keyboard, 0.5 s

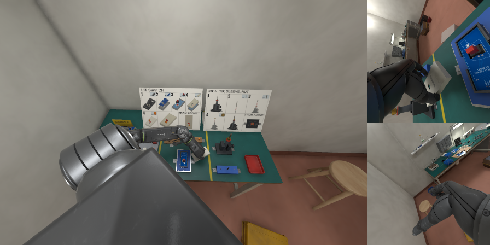R 535 84 -35, 53 37 76, 73 25 -64, 81, tips 13 -10 103, 18 89 104, 3 90 105, -11 90 102, -24 88 86. L 99 682 315, 44 87 24, -48 0 88, 31, tips 13 -9 104, 12 -68 105, 6 -38 52, -8 -36 47, -18 -35 43. Base. Head 45 51. Camera 748, 0 78 63, 100 0 0

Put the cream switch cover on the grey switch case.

L> a16 r8 s3 e21 x15
